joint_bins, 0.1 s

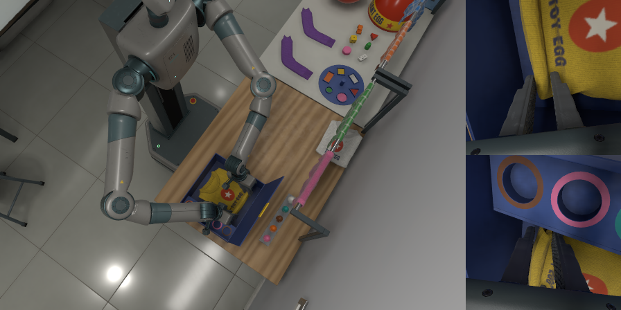R joints 74 63 -107 97 -101 35 -55, 619 -374 38, 33 29 -90, -94 1 -34, 24. L joints 75 -17 -110 63 62 -65 1, 620 -243 38, 35 -7 -94, -94 0 -35, 21. Torso joints 778. Base. Camera 709 -545 1586, -15 26 -95, 84 55 1

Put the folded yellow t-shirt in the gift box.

129 128 129 128 129 130 127 49 129 128 129 128 129 127 127 51 128 128 128 128
